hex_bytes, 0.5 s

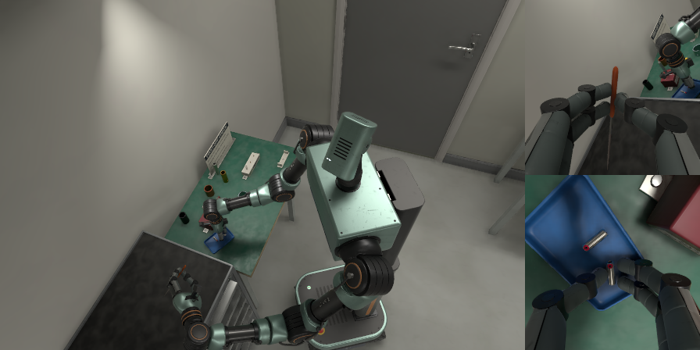R -370 1512 740, 0 100 -1, -13 1 99, 10, tips 0 -14 146, 12 13 147, -12 13 147. L -403 1106 404, -39 22 89, 69 71 13, 0, tips 0 10 145, 12 -7 146, -12 -8 146. Base. Camera 1533, -10 81 57, 99 12 0

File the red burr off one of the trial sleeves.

8018017FA800800800FFF80082C8008007D97F78007D97F7800800800800800800FEF800800800800800800800800800800800800
